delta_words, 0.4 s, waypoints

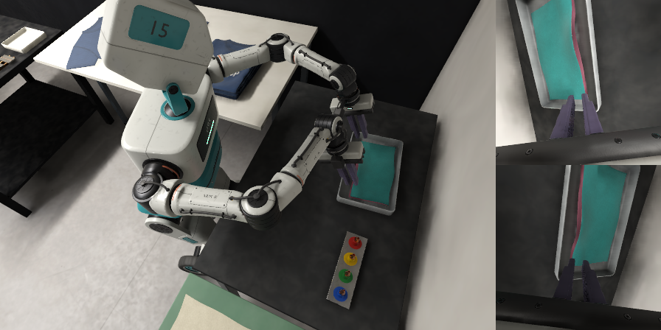R 267 872 501, 39 91 -15, 85 -42 -32, 16. L 338 871 692, 39 91 -14, -85 42 32, 16. Base. Camera 945, -7 83 55, 100 8 0

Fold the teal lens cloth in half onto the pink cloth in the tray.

R left 73 up 45 away 9 tipaway 2 tipleft 5 open 35 L left 62 up 44 away 41 tipaway 2 tipleft 5 open 46 B500500500
